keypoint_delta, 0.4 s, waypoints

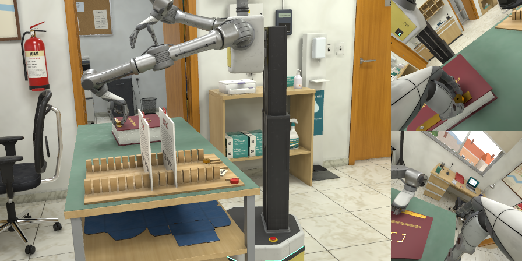R -260 50 2167, 0 100 0, -100 0 4, 104, tips 9 -10 133, 25 112 135, 7 113 135, -11 113 131. L -372 386 1905, 0 100 2, -96 0 -28, 16, tips 16 -33 133, 26 -65 135, 7 -65 135, -11 -44 64. Base. Camera 1333, -1 23 97, 100 3 0

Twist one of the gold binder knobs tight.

R500500499500500500500500500 L500499501517499518482499473t500492498i499507498m500506498r500499497 B500500500
